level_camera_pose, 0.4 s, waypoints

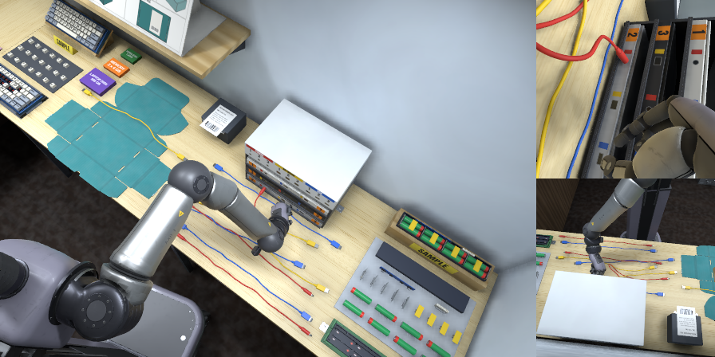R 120 1062 403, 57 81 15, -25 0 97, 5, tips 13 26 103, 13 52 104, 5 36 62, -9 34 55. Base. Camera 1130, 5 89 45, 100 -5 0
R530765351557581515475500597005t500500500i500500500m500500500r500500500 B500500500

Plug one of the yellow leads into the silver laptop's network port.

R546769337549586487526500597013t499495502i499505502
